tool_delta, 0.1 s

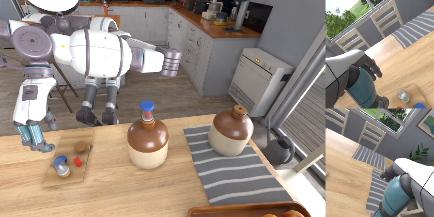R -701 190 445, 0 100 0, -5 0 -100, 119, tips 21 -14 152, 30 130 154, 6 130 155. L -332 376 307, 0 100 0, -21 0 98, 57, tips 21 -20 153, 30 -96 154, 6 -97 155. Base. Camera 604, 2 64 77, 100 -4 0

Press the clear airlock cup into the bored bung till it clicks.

R500500500 L519498552500500500501t500500500i500500500m500500500 B500500500
